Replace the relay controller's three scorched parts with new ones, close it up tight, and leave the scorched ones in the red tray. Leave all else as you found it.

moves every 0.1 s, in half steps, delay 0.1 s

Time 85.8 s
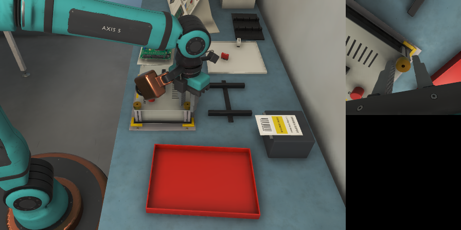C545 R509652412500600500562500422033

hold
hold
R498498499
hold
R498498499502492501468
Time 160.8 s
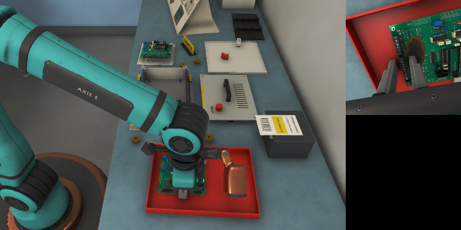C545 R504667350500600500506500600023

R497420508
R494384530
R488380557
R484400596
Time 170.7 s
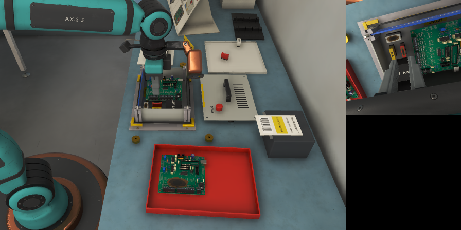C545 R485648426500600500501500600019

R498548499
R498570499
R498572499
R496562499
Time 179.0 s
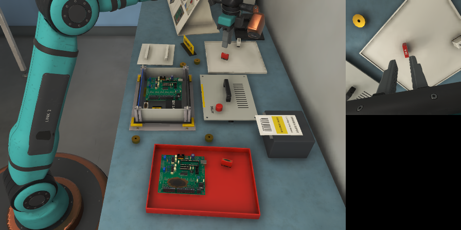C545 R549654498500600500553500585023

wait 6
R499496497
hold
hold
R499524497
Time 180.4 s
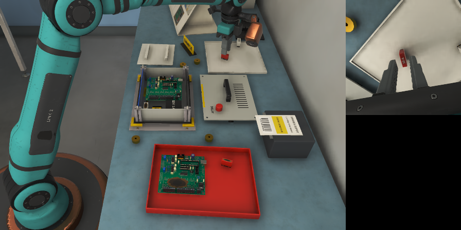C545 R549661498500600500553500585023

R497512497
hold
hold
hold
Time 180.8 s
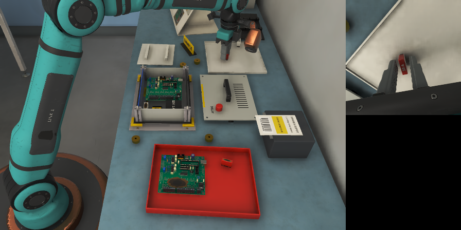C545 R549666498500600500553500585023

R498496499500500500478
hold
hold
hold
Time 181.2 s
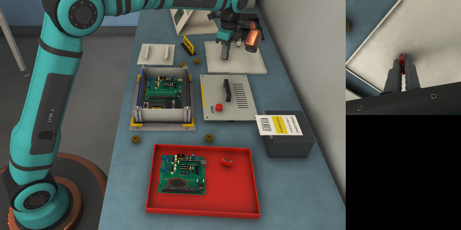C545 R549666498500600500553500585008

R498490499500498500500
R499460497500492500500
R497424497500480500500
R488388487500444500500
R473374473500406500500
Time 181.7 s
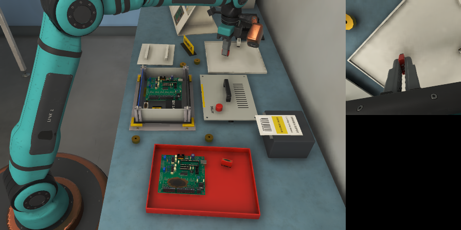C545 R549656498500600500543500590008

R455382449500376500500
R435398427502366501500
R417424406502364501500
R407446394502364501500
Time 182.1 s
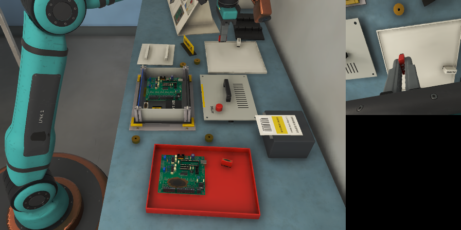C545 R540639488500600500472500596008

R399468387500364500500
R397482384500362500500
R395492383500364500500
R397496384500366500500
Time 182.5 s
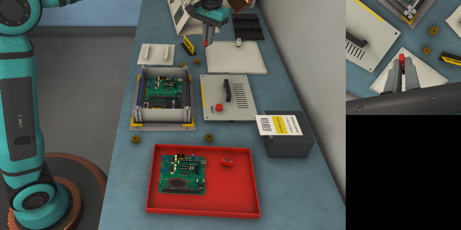C545 R523635469500600500412500548008

R399496385500368500500
R399496387500368500500
R399496387499368502500
R399498387499370502500
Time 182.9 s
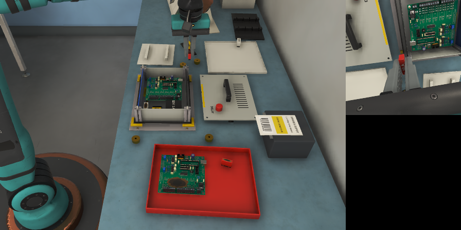C545 R509635453500600500401501483008

R400502387499370502500
R404508391500370500500
R414530403498368499500
R429556419498366499500
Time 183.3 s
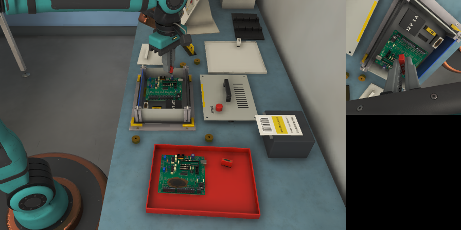C545 R493636435500600501439501420008

R451584446497386501500
R475600470497422501500
R489598490497460501500
R497586497
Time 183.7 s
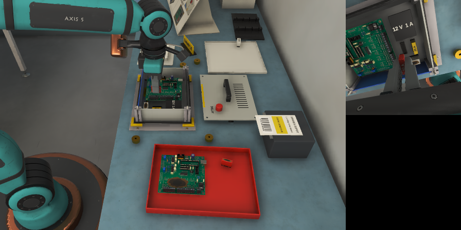C545 R485652426500600500497500400008

R498558499
R498530499
hold
hold
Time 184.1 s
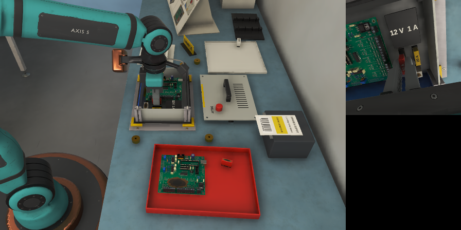C545 R485660426500600499499499400008

hold
R500506500
R499516502502498501500
R499526502
R500530500
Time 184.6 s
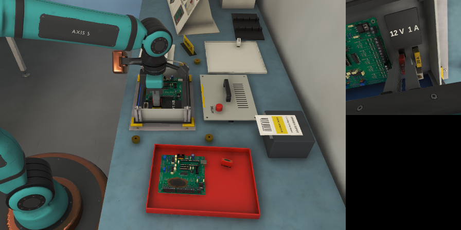C545 R485662426500600500500500400008

R500534500
R498536499
R498532499
R500532500
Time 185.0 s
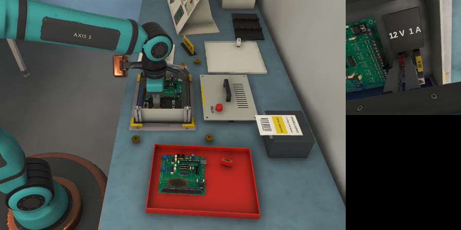C545 R485664426500600500500500400008

hold
hold
R499524502
R497514501
R497504501
R498496499
R498494499
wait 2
R499494502500500500510
R499494502500500500509
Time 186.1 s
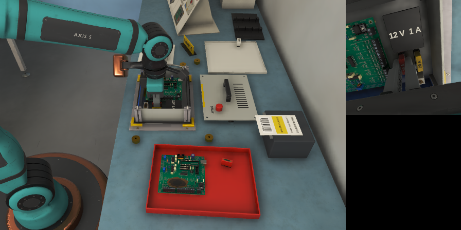C545 R485664426500600500500500400008

hold
hold
hold
R498496499
hold
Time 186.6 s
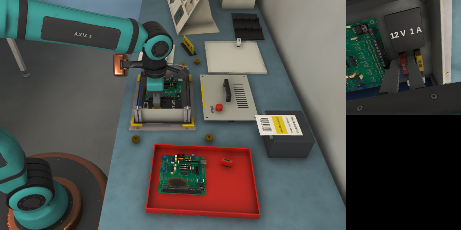C545 R485663426500600500500500400017

hold
hold
hold
R498500499
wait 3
R497470501
R496440499
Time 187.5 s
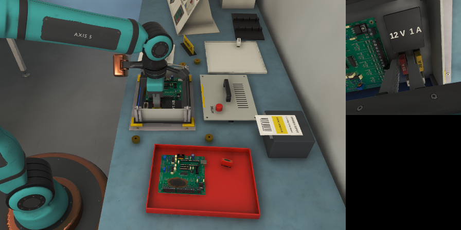C545 R485664426500600500500500400017

R487412495
R474408489
R458432481
R451460478501502498500
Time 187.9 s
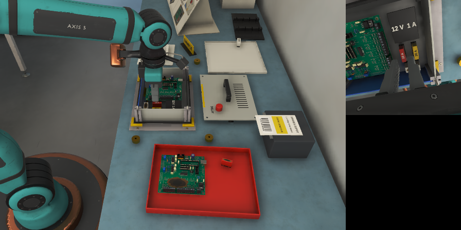C545 R483651425500600500500500400017

R460486481
R476494489
hold
hold
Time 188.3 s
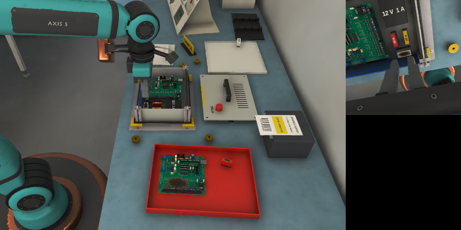C545 R477648422500600500499500400017

hold
R498498499500500500522
hold
hold
hold
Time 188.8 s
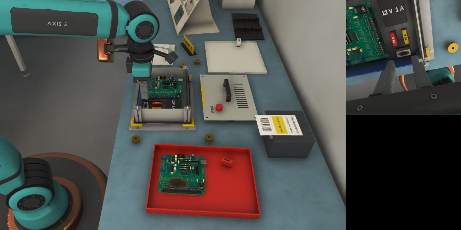C545 R477648422500600500499500400039

R497512501
R497536501
R498558499
R498570499
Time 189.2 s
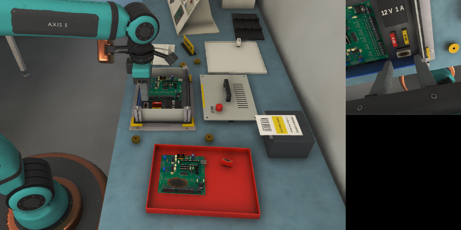C545 R477650422500600500499500400039

R498564499
R498554499
R498538499
hold
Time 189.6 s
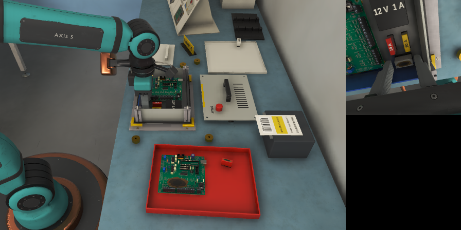C545 R477662422500600500499500400039

hold
hold
hold
R498498499500500500462
hold
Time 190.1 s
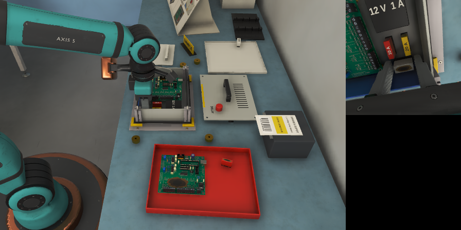C545 R477664422500600500499500400039

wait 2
R498494499
R498486499
R498482499
hold
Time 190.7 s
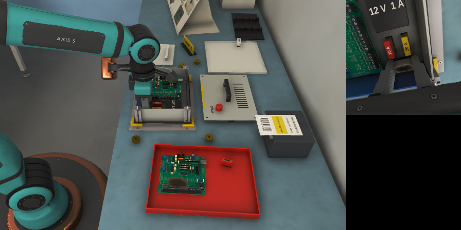C545 R477663422500600500499500400031

hold
hold
hold
R498458499
R501418498
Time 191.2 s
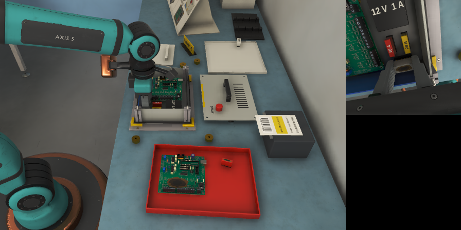C545 R477662422500600500499500400031

R509380486500506500500
R524372470500512500500
R550394437498520499500
R575424410498522499500
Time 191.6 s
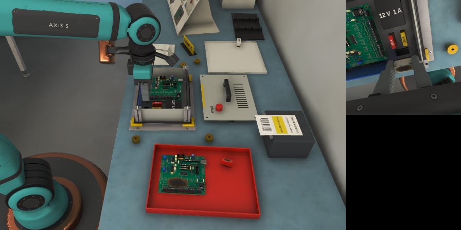C545 R478646421500600501497501400031

R595460385498524499500
R605482374498524499500
R609494369498524499500
R607498369498524499500
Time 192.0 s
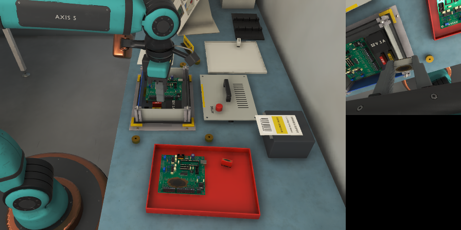C545 R494636402500600501482501402031

R607500369498524499500
R607502369498524499500
R607508371498524499500
R605518374498524499500
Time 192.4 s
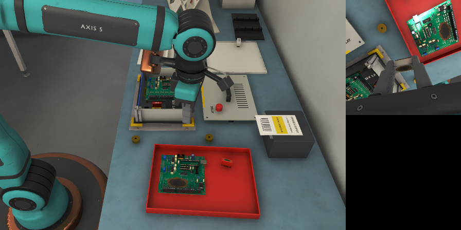C545 R512636381499600501469501405031

R598534382498524499500
R588554393498524499500
R570578413498524499500
R551598436498524499500
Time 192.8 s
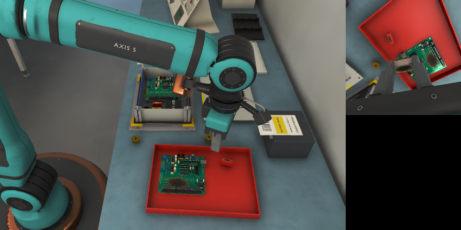C545 R528642362499600501457500410031

R531606460498520499500
R516602480499514497500
R505584493499508497500
R498558499
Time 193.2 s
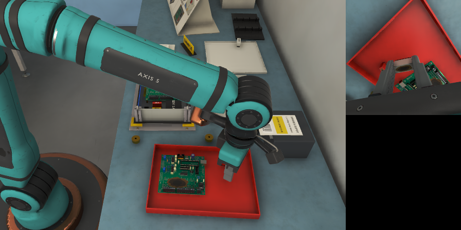C545 R534657355499600500448500415031

R497534501500502500500
hold
hold
hold
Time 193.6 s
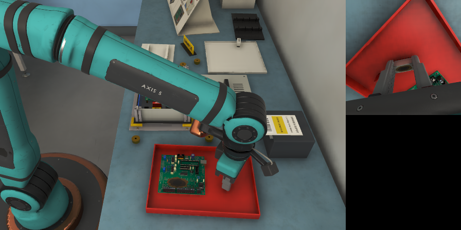C545 R534665355500600500446500416031

R498500499500500500514
hold
hold
hold
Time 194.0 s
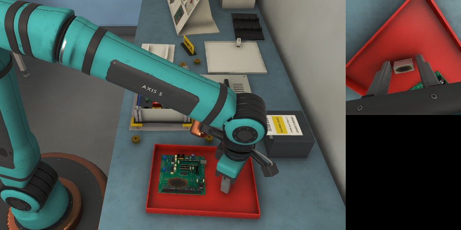C545 R534666355500600500446500416045

hold
hold
hold
R499496502
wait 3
R499460502
R499422508500498500500
R504388531500494500500
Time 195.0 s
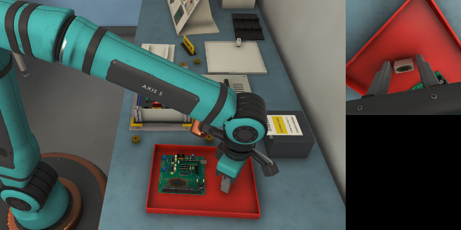C545 R534663355500600500446500416045

R510384561500492500500
R519406600500490500500
R525434630500490500500
R526464650500488500500
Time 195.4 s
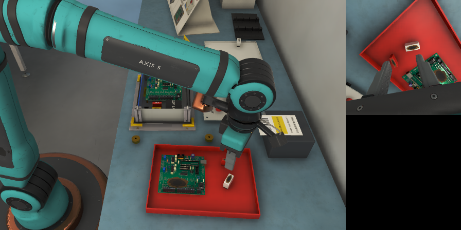C545 R536646366500600500450500413045

R530484658500488500500
R529494661500490500500
R531498662501490498500
R530500664503490499500
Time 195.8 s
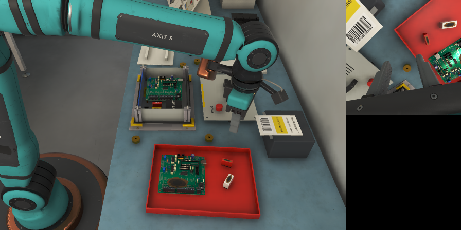C545 R541642391500600499455499411045

R530500664503488499500
R530500664502488501500
R531500662502488501500
R531500662502490501500
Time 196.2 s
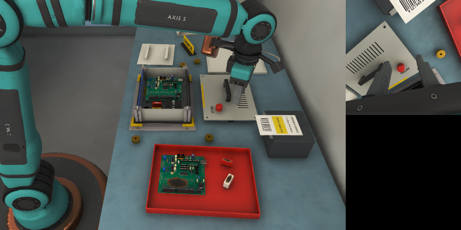C545 R546643418500600499461499408045

R531500662503490499500
R530498664503490499500
R531498662501488498500
R531500662500488500500
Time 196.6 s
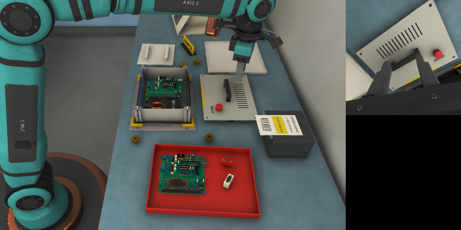C545 R552643445500600499466499406045

R531500662502488501500
R531500662502490501500
R531498662503490499500
R531498660503490499500
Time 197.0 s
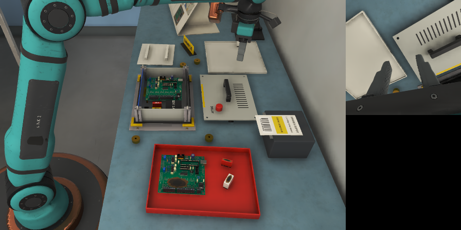C545 R556643469499600499472499404045

R531498660503488499500
R529498660502490501500
R529502660500490500500
R528516653500490500500
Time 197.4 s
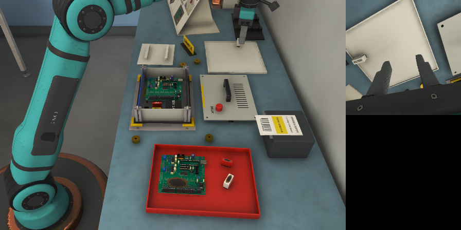C545 R562643499499600499478499402045

R526534639501488498500
R519558605503488499500
R512568568503490499500
R503554533
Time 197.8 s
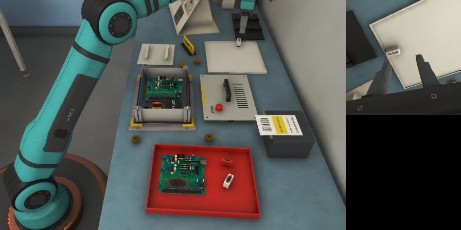C545 R566648520500600499484499401045

hold
hold
hold
hold
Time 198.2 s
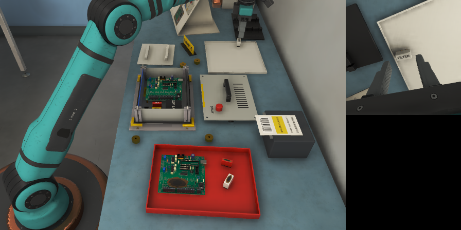C545 R567655524500600500486500401045

hold
hold
R499496497
R499496496
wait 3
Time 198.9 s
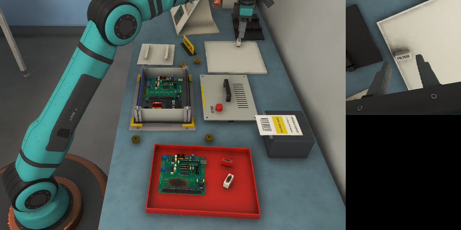C545 R567655524500600500486500401045

hold
R498522499
R498546499
R498560499
R498554499
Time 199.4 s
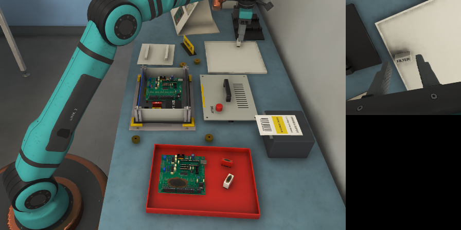C545 R567661524500600500486500401045

R498530499
R498512499
hold
hold
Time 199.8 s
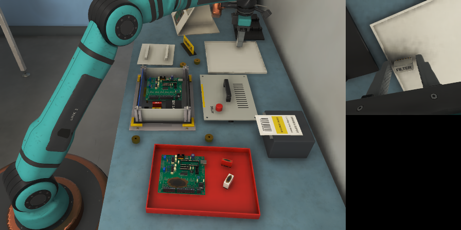C545 R567665524500600500486500401045

R498496499500498500460
R498496499500498500460
R498496499500500500460
hold
R497496497
hold
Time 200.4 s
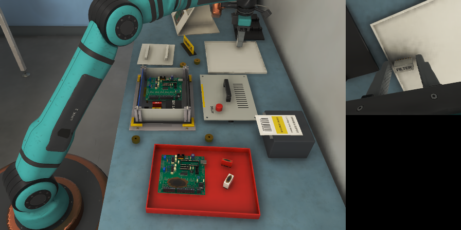C545 R567665524500600500486500401034

R499498497500500500490
R498496499500500500490
R498490499500500500490
R498458499
R495418496500498500500
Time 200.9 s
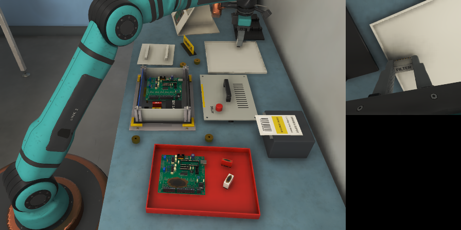C545 R567665524500600500486500401031

R485382484
R468368465500496500500
R446378438
R424398415500496500500
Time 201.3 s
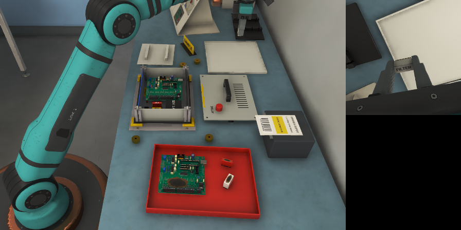C545 R564647521500600500488500401031

R406428396500496500500
R395454383500496500500
R391476378500496500500
R388488374500496500500
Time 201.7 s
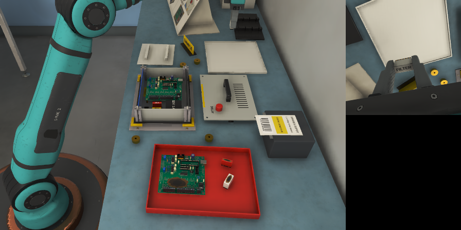C545 R550636504500600500490500401031

R386494374500496500500
R386496374
R384496373497496501500
R386496374497496501500
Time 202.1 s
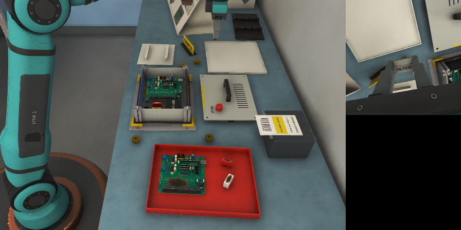C545 R531635483500600501492501400031

R386496374
R386496374500496500500
R386496374500496500500
R386496374500496500500
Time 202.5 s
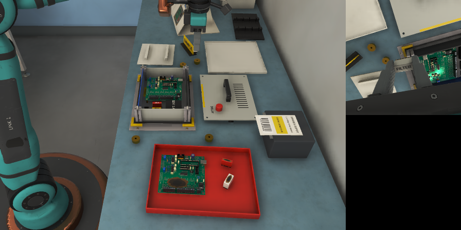C545 R513635463500600500495500400031

R387496372499496502500
R386498374499496502500
R388500374
R391508379498496499500
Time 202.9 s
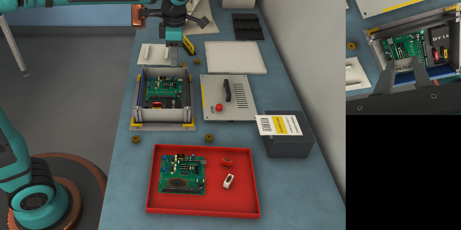C545 R497635444500600500497500400031

R403530392498496499500
R418558409
R447586440499498502500
R473602469499498502500
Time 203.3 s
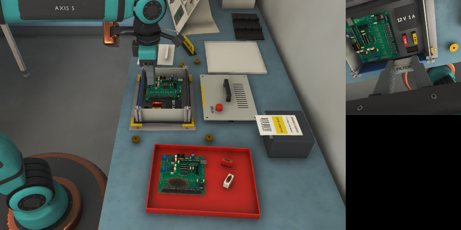C545 R480640426501600500499500400031

R491600490
R496584499
R496552499
hold
